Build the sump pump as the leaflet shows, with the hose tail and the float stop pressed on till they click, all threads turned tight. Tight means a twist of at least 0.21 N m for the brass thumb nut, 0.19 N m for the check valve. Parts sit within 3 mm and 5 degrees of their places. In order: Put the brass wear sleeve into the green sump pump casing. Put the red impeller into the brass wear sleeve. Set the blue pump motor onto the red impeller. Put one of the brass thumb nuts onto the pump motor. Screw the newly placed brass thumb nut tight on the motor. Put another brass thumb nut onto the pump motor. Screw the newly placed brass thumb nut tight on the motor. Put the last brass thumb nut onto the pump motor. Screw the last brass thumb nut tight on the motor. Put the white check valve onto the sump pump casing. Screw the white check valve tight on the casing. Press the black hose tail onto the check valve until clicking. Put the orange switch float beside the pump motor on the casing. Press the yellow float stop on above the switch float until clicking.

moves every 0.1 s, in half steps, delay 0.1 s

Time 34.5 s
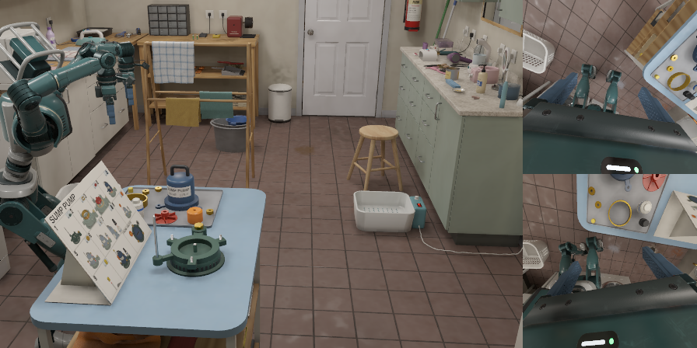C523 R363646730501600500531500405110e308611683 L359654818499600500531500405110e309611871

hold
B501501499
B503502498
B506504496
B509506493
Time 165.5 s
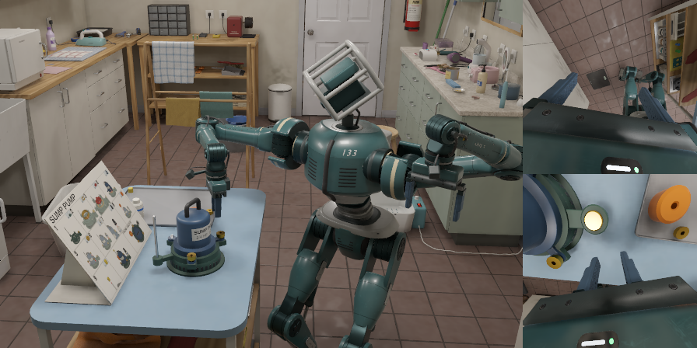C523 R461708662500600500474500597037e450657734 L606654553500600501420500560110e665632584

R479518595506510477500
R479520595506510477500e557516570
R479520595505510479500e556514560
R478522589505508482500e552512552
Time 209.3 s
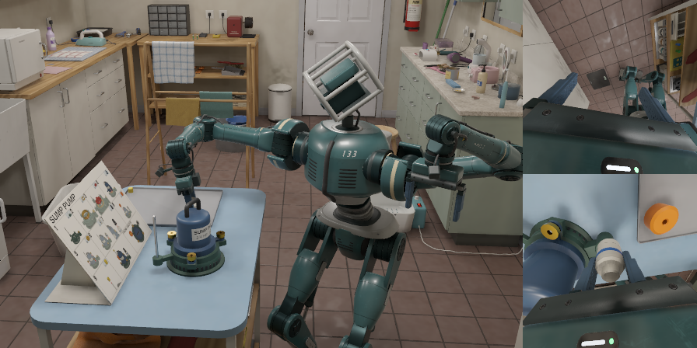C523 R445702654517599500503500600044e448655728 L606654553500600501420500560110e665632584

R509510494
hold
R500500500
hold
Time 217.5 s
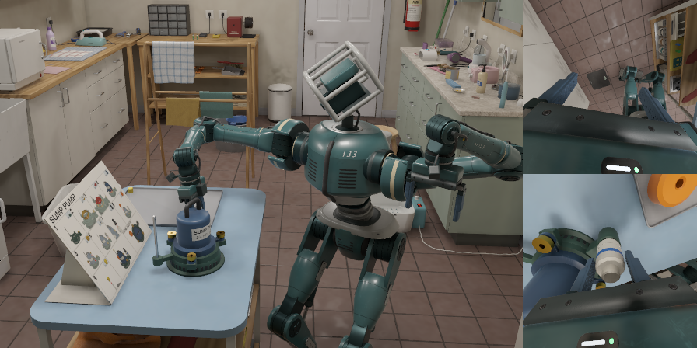C523 R448708651517599496525500597052e448656728 L606654553500600501420500560110e665632584

R501502498500570500500
R502500497499610502500e514500533
R502500497500620500500
R502500497500618500500
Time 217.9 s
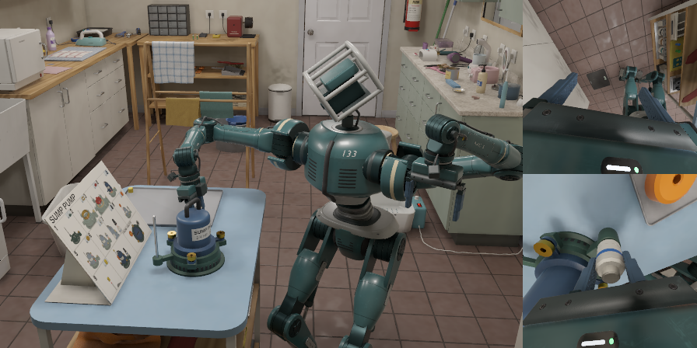C523 R448708652515599492550500587045e449657731 L605653553500600501420500560110e665632584

R501500496500618500500
R501500496500618500500
R499500497500620500500
R499500497502618501500
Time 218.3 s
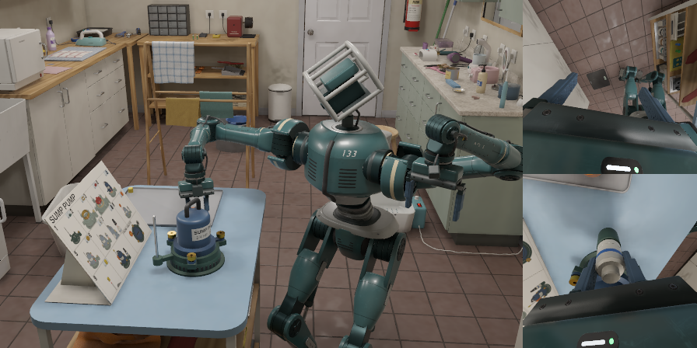C523 R447709651503598483599500515044e451658736 L606653553500600501420500560110e665632584

R499500497502618501500e495492487
R499500497502618501500
R499500497502618501500
R498500499502618501500
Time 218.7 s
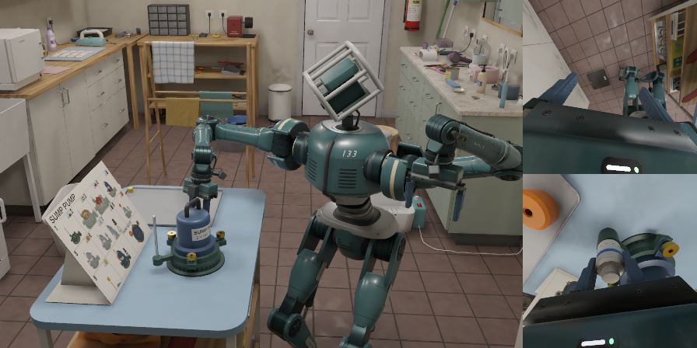C523 R447709651489598487574500432044e450657734 L606654553500600501420500560110e665632584

R498500499502618501500e485484461
R498500499502620501500
R500500500502602501510
R498500499502518501508
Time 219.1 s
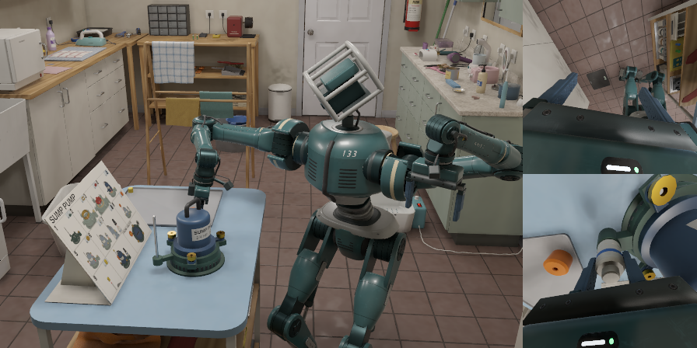C523 R447709652483599500493499400044e447655726 L606654553500600501420500560110e665632584

R499500497503430499500
R501500498501390498500
R501500498498384499500
R501500498498384499500
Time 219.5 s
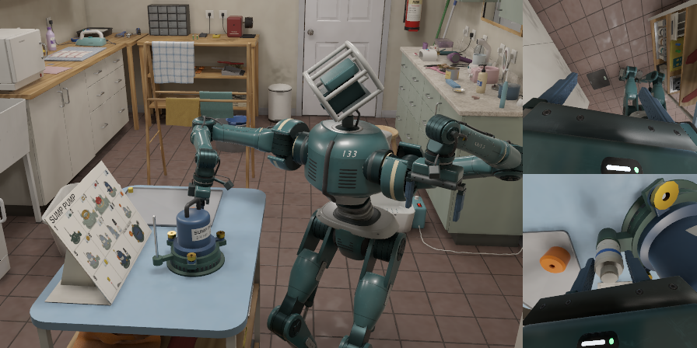C523 R447709651483599496522500402052e448656728 L606654553500600501420500560110e665632584

R503500499500382500500e514502529
R501500498499382502500
R501500498498382499500
R502500501498382499500
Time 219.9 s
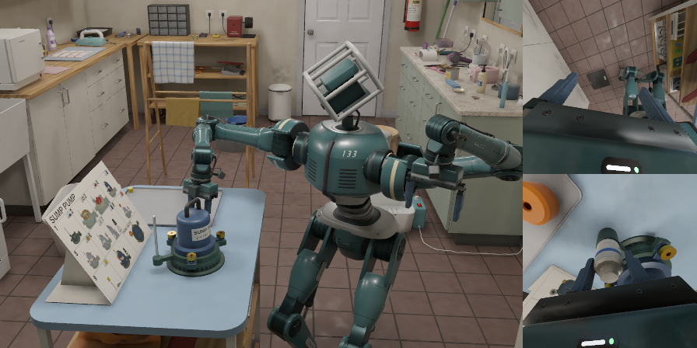C523 R447709651492598485590500455052e450657735 L606654553500600501420500560110e665632584

R502500501500384500500
R502500501500382500500
R502500501500382500500e494490481
R502500501498382499500
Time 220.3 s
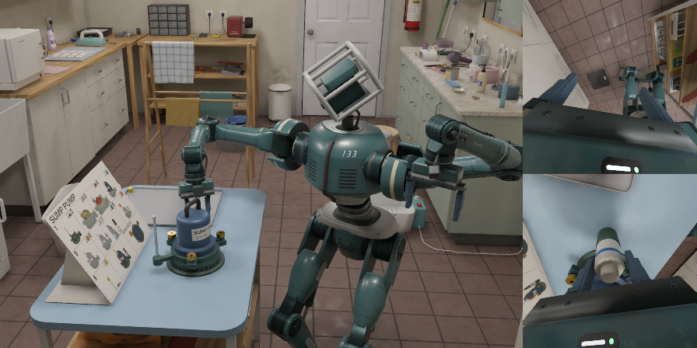C523 R448709651507599485591500542052e450658735 L606654553500600501420500560110e665632584

R500498500498384499500
R499500502500390500500
R501500503500402500500
R502500501500440500500
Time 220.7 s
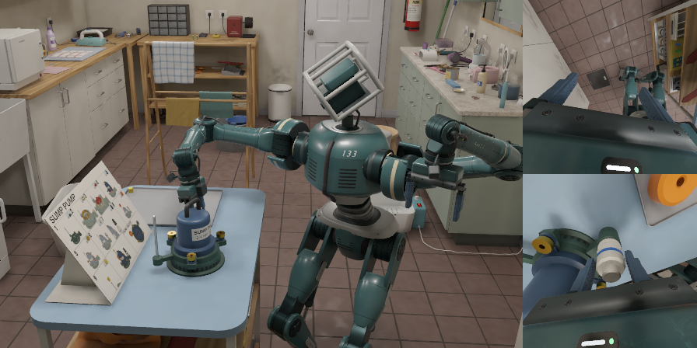C523 R448709651517598496526500596052e448656728 L606654553500600501420500560110e665632584

R500500500500480500500
hold
hold
R500502500500550500482
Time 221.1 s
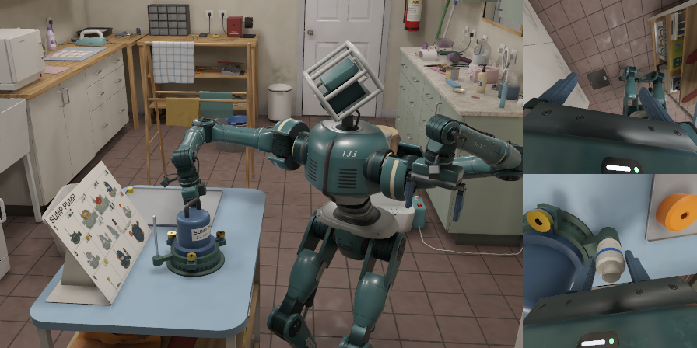C523 R448709652518598500500500600052e447656726 L606654553500600501420500560110e665632584

R498502499500598500500
R498500499499614502500
R498500499501616503500
R498500499502616501500e513498523
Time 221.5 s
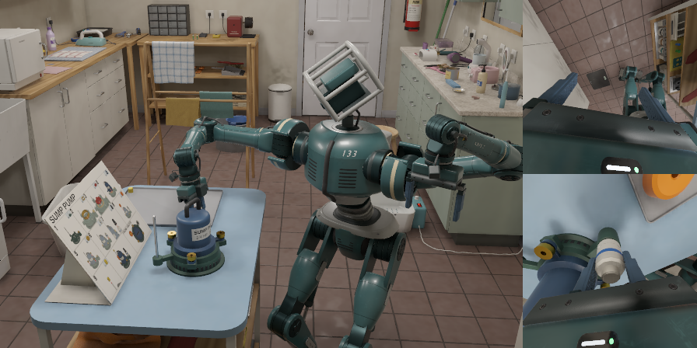C523 R448709651515598491555500584045e449657731 L606654553500600501420500560110e665632584

R498500499500614500500
R498500499502616501500
R498500499502616501500
R498500499502616501500
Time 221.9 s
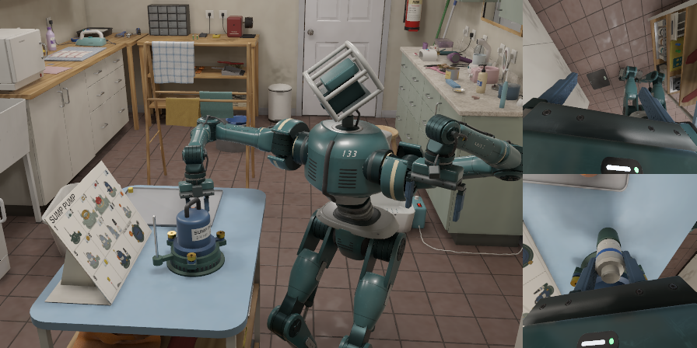C523 R447709651502598483599500511045e451658736 L606654553500600501420500560110e665632584

R499500502502616501500
R499500502502614501500e491490477
R499500502503616499500
R499500502503616499500
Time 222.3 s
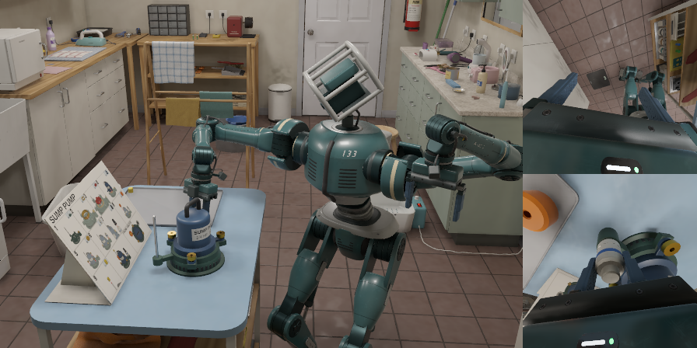C523 R447709651488598487572499431044e450657734 L606653553500600501420500560110e665632584

R499500502503616499500
R499500502503614499500e486484459
R500500500503598499510
R500500500503518499508
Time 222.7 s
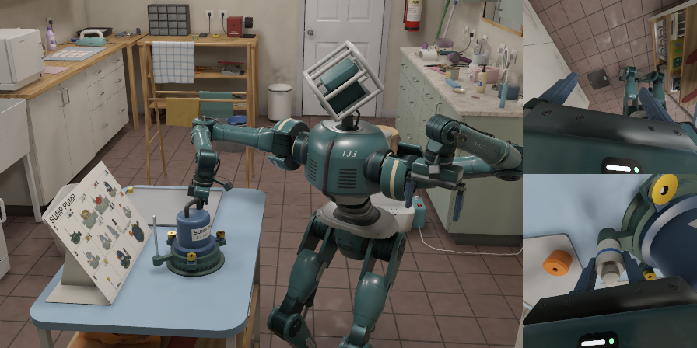C523 R447709652482598500493499400044e447655726 L606654553500600501420500560110e665632584

R500500500501430498500
R500500500500390500500
R501500498500382500500
R502500497498382499500
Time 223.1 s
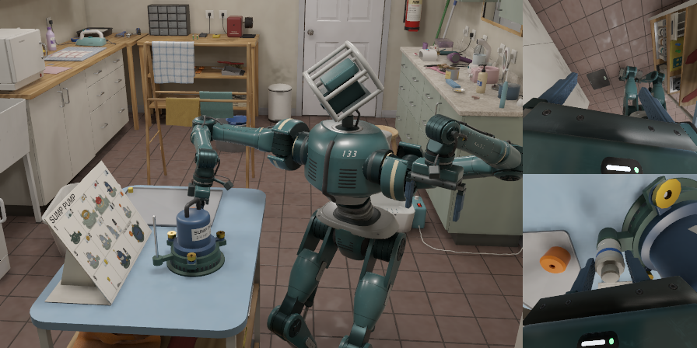C523 R447709652483598496521500402052e448656728 L606653553500600501420500560110e665632584

R501500498498384499500
R503500499500384500500
R503500499500382500500
R503500499500382500500e505496506
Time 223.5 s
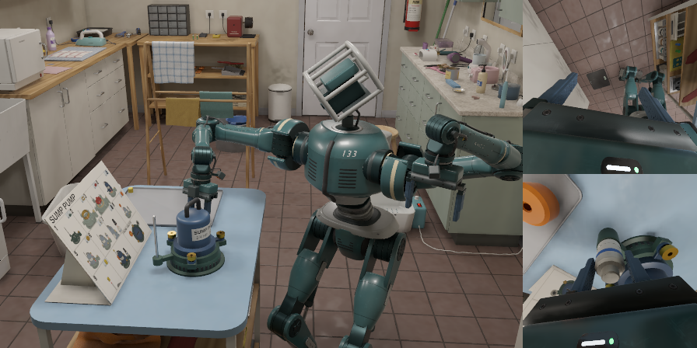C523 R447709651492598485589500455052e450658735 L606654553500600501420500560110e665632584

R502500501500382500500
R500498500498384499500
R502500501498382499500
R502500501500382500500
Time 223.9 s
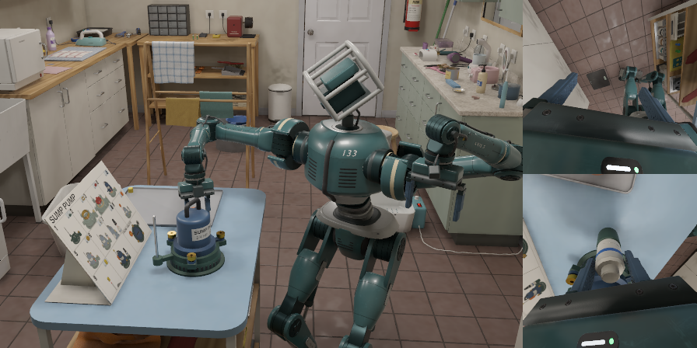C523 R448709651507598484591500542052e450657735 L606654553500600501420500560110e665632584

R501500503500382500500e488492468
R499500502500382500500
R499500502500398500482
R500500500500482500500
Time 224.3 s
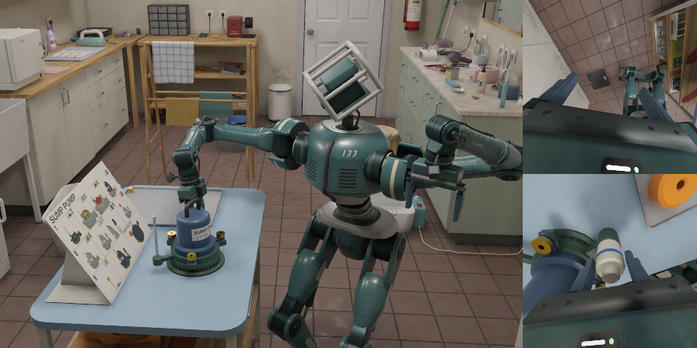C523 R448709652517599496524500597052e448656728 L606654553500600501420500560110e665632584

R501500498500572500500
R501500498500610500500
R499500497500618500500
R499500497502618501500
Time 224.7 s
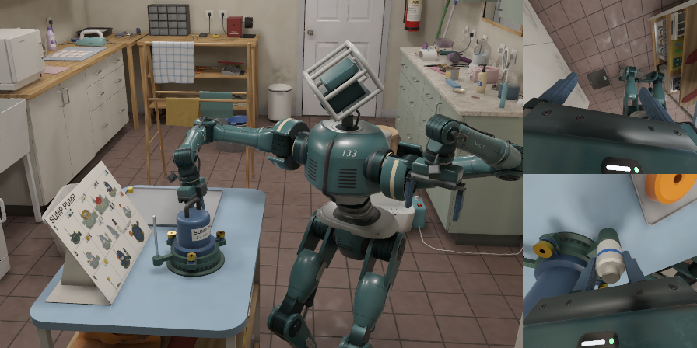C523 R448709652515598491551500586045e449657731 L605653553500600501420500560110e665632584

R499500497502618501500e513498521
R499500497502616501500
R499500497502618501500
R498500499502618501500
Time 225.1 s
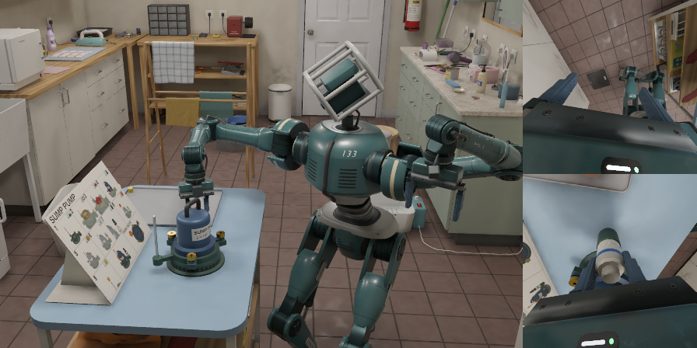C523 R447709651503598483599500515045e451658736 L606654553500600501420500560110e665632584

R498500499502618501500
R498500499502618501500e491488474
R498500499502616501500
R498500499502616501500
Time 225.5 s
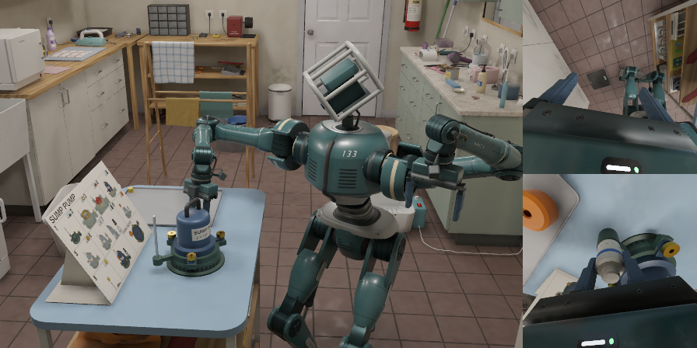C523 R447709651488598487573499432045e450657734 L606653553500600501420500560110e665632584

R497500501503618499500
R497500501503618499500
R497500501503602499510e489486463
R498500499503520499508
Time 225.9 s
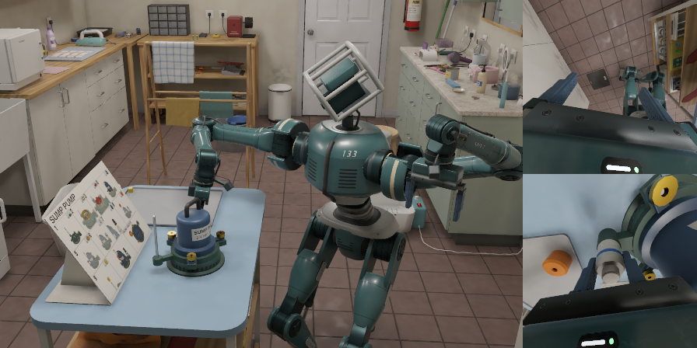C523 R447709652483598500494499400045e447655726 L606654553500600501420500560110e665632584

R498500499503430499500
R500500500500390500500
R501500498500384500500
R501500498500384500500
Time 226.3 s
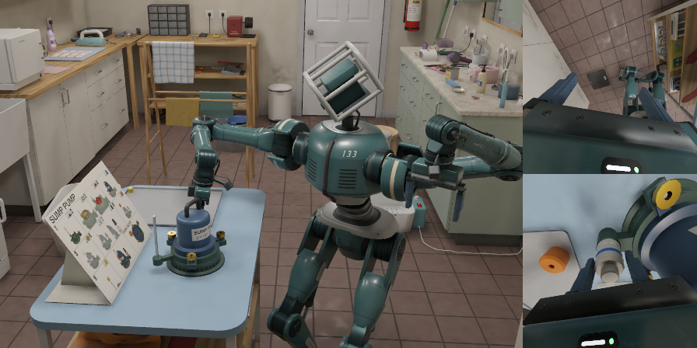C523 R447709651483598496522500402053e448656729 L606654553500600501420500560110e665632584

R503500499500382500500
R503500499500384500500
R501500498498382499500
R500498500498382499500e507496507
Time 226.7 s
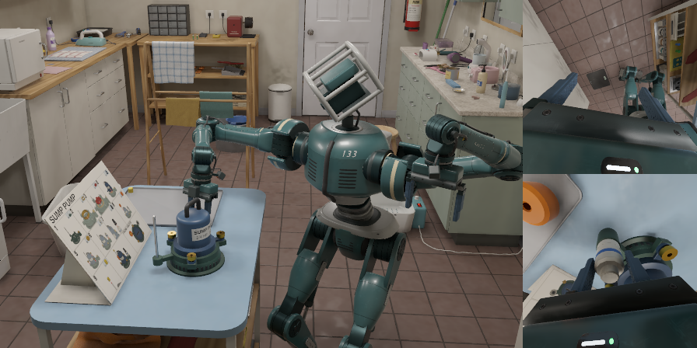C523 R447709651492598485590500456053e450658735 L606654553500600501420500560110e665632584

R502500501500384500500
R502500501500382500500
R502502501500382500500
R502500501500382500500
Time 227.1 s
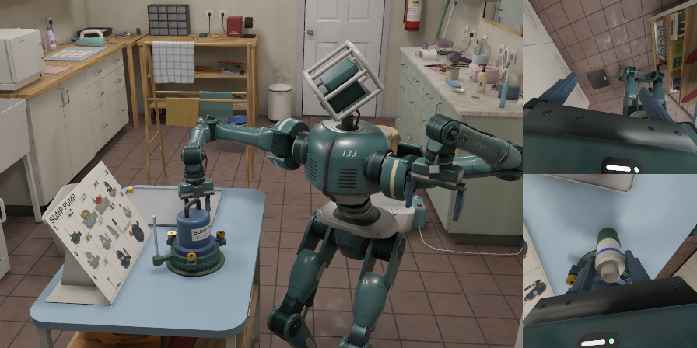C523 R448709651507598484591500542053e450657735 L606654553500600501420500560110e665632584

R502498501500384500500
R501500503498388499500e489488466
R499500502498402499500
R499498502500442500500
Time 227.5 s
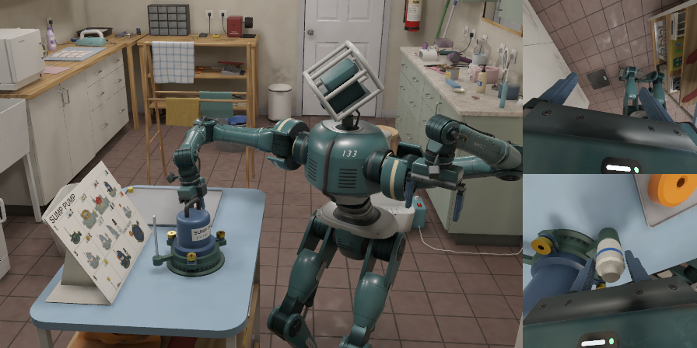C523 R448709652517598496526500597053e448656729 L606654553500600501420500560110e665632584

R500500500500480500500
hold
hold
R501500498502550501482
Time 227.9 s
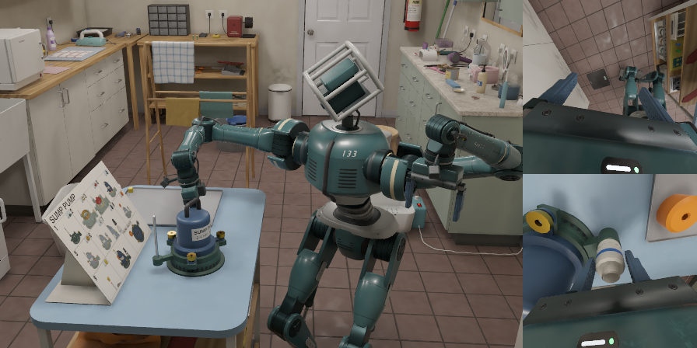C523 R448709652518598500500500600053e447656726 L606654553500600501420500560110e665632584

R501502498502598501500
R500502500500614500500
R499502497500616500500
R499502497500616500500
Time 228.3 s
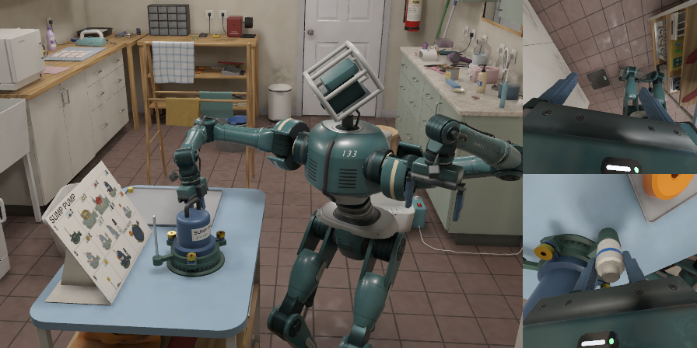C523 R448709651515599491555500584045e449657731 L606653553500600501420500560110e665632584

R499500497500610500500
R501500498500582500500
R501500498500554500500
R501500498500540500500
